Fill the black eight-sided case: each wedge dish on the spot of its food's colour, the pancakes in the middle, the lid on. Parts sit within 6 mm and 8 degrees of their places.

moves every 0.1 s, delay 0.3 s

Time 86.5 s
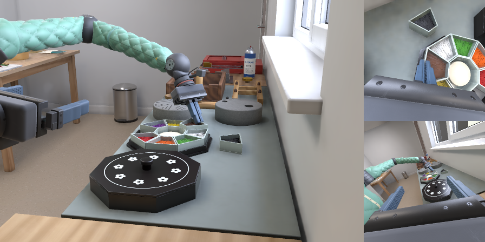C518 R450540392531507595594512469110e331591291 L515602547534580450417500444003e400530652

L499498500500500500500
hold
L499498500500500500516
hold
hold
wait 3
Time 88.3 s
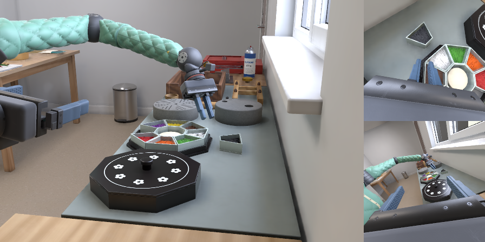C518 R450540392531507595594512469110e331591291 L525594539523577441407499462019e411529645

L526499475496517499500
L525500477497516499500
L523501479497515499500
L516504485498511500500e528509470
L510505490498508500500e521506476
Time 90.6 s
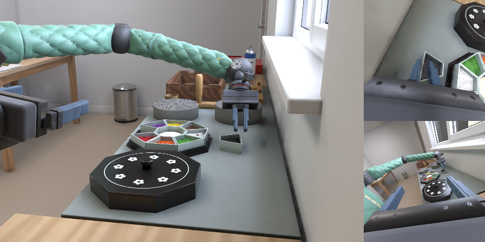C518 R450540391531507595594512469110e331591290 L545599520495571430400500507019e439537620

L498508499
L498502500
L499500500
hold
hold
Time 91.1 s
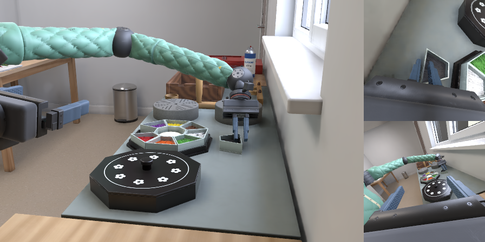C518 R450540392531507595594512469110e331591290 L545605519494571430400500508019e440540619

L499498501500500500482
hold
hold
hold
L499497500
L499491500
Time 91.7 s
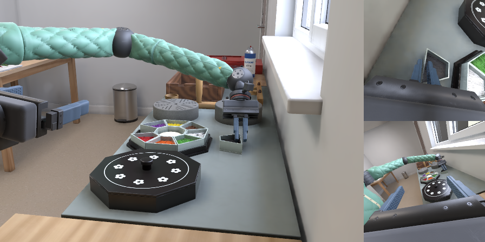C518 R450540391531507595594512469110e331591290 L546605519494571430400500508002e440540619

L498482500500499500500
L494471500500495500500
L491464501500490499500e489483513
L487472503500485499500e485484517
Re504501502 L484483503500482500500e482488519
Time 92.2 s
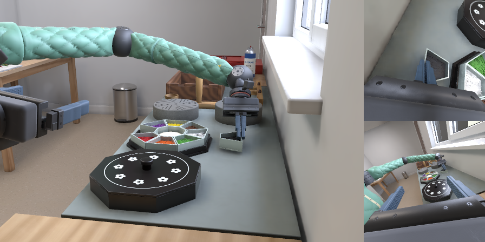C518 R450540392531507595594512469110e331591290 L545601519495571430400500506002e438537621

L484494503499481501500e481491518
L485498504499481500500
L484498504500481500500
L483497504500481500500
L483498504500481500500
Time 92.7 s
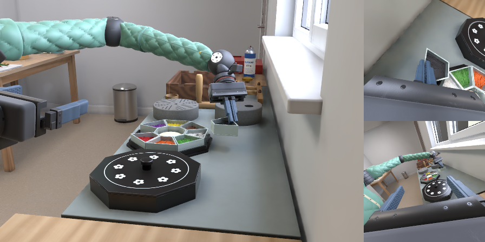C518 R450540392531507595594512469110e331591290 L538592520517571432403500476002e427530633

L483498504500481500500
L483498504500481501500
L483499504500481501500
L483499505500481500500
L482499505500481500500
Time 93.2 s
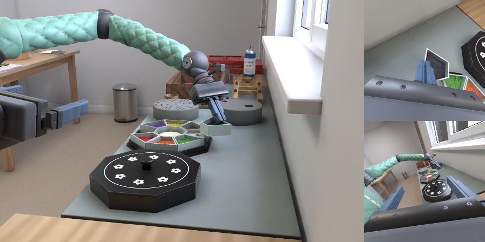C518 R450540392531507595594512469110e331591290 L530591522541571442418501443002e417522640

L482499505500480500500
L483499505500480500500e500503500
L483498505499480500500
L483497505499481500500
L482498506500481500500
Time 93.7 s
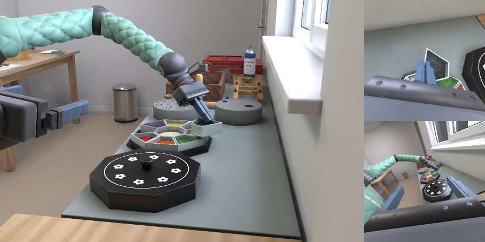C518 R450540392531507595594512469110e331591290 L520592525558571460443501418002e412522643

L481499506500481500500
L482499505500481500500e509500494
L482499506500481500500e511498492
L481498506500480500500
L480499505500481500500
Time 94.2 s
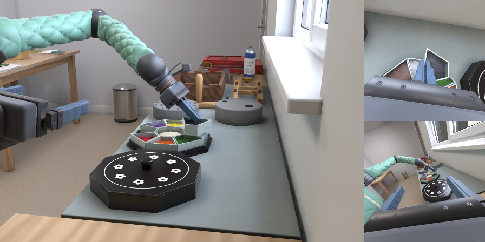C518 R450540392531507595594512469110e331591290 L511591528569571483475500403002e412524644

L480499505500481500500
L480499506500481500500
L480499506500481500500e517498486
L480499506500481501500e518496485
L480499506500481501500e518496485
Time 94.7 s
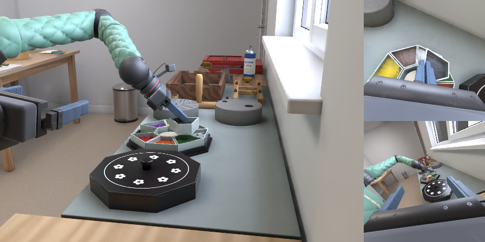C518 R450540391531507595594512469110e331591290 L501591531570570509512500401002e417524640

L479499505500481500500
L479500505500481500500
L478499505500481500500
L479499506500481500500
L478499506500480501500
